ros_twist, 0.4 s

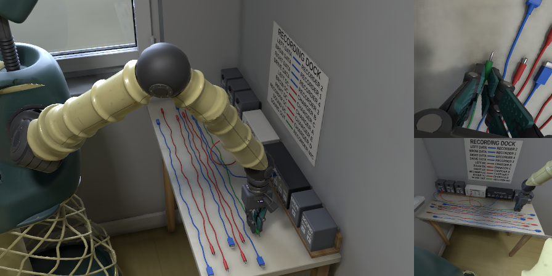R 633 -466 787, 0 0 -100, -99 10 0, 8. Base. Camera 76 -1419 1904, 31 75 -59, 92 -38 0

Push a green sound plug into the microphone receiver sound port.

twist: {linear: {x: 0.007, y: -0.013, z: 0.106}, angular: {x: 0.00, y: -0.01, z: 0.59}}
gripper: {position: 0.000}
cmd_vel: {linear: {x: 0.000, y: 0.000}, angular: {z: 0.000}}
